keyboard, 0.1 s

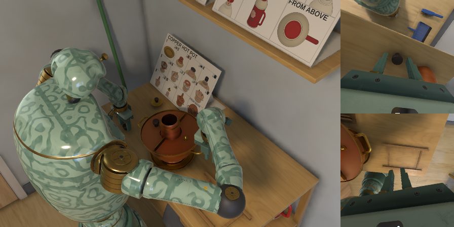R 74 1060 796, 1 100 1, 82 0 -57, 19. L -314 1280 1181, 0 100 1, -69 -1 73, 50. Base. Camera 1309, -5 72 70, 100 7 0

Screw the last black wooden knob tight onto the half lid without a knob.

-
